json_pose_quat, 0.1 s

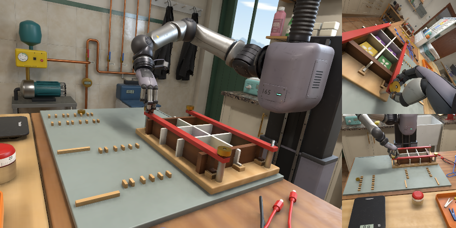R 476 -165 97, 0 0 -100, 23 97 0, 17, tips 9 25 104, 20 55 105, 5 55 104, -8 36 47. Base. Camera 796 428 261, -54 -80 -25, -84 53 12
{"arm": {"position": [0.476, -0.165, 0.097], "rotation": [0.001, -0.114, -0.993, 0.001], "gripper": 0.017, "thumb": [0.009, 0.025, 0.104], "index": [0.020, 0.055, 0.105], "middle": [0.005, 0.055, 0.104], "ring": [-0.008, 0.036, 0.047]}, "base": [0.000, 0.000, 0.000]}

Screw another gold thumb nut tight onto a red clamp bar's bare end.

{"arm": {"position": [0.476, -0.165, 0.105], "rotation": [0.002, -0.117, -0.993, 0.002], "gripper": 0.005, "index": [0.021, 0.056, 0.105], "middle": [0.004, 0.056, 0.105]}}
